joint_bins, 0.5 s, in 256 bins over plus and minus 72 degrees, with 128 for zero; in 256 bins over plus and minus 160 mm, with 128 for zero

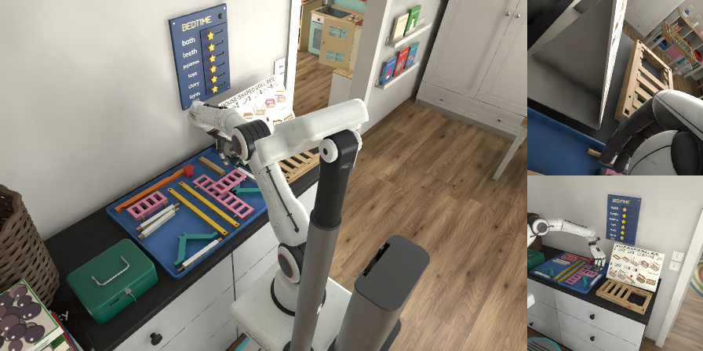R joints 17 46 68 -60 89 70, 663 -303 77, -11 12 -99, -26 -96 -9, 12, tips 21 49 177, 33 82 178, 9 83 178, -14 57 94, -30 56 84. Torso joints 571. Base. Camera -239 529 1086, 48 -57 -67, -75 -66 2

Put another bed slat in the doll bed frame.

120 132 119 124 121 132 22 128 128 128 128 128 128 128 128 128 128 128 128 128 128 128 128 128 128 128
